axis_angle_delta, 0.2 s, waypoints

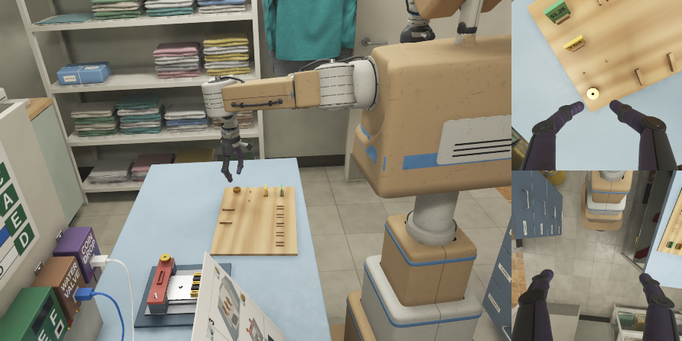R 344 -50 393, 0 0 -100, 0 100 0, 126, tips 0 -74 146, 0 74 147. L 364 517 88, 0 -1 -100, -83 56 0, 38, tips 0 27 146, 0 -27 146. Base. Camera -816 527 780, 86 -6 -50, -10 -99 -5

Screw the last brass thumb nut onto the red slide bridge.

right position: 0.0 0.0 0.0; rotation: 0.94 -0.34 -0.06 0.1
left position: 0.9 -0.5 -2.3; rotation: 0.03 -0.07 1.00 5.5; thumb: 0.0 0.0 0.0; index: 0.0 -0.1 -0.1
base: 0.0 0.0 0.0
